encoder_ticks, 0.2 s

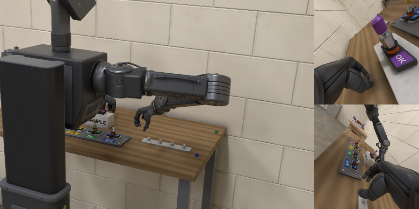R joints 97 79 -124 134 86 -21 -19, 367 -170 951, 9 19 -98, 41 89 21, 27, tips 13 20 104, 20 59 106, 5 59 105, -8 34 55, -18 33 50. L joints 79 31 -103 69 119 -43 -55, 586 97 883, 0 0 -100, -25 97 0, 2, tips 13 -29 104, 14 -50 105, 6 -37 58, -8 -34 53, -17 -33 48. Torso joints 762. Base. Camera -1072 -769 1567, 89 33 -31, 36 -93 5
3148,2947,635,3569,3031,1806,1829,27,13,20,104,20,59,106,5,59,105,-8,34,55,-18,33,50,2949,2402,879,2831,3405,1562,1423,2,13,-29,104,14,-50,105,6,-37,58,-8,-34,53,-17,-33,48,762,0,0,2048

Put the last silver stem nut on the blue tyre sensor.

3148,2947,635,3569,3031,1805,1829,27,13,20,104,20,59,106,5,59,105,-8,34,54,-18,33,50,3002,2421,849,2883,3406,1570,1481,0,14,-38,100,15,-40,101,6,-37,55,-8,-34,51,-17,-33,46,762,0,0,2048
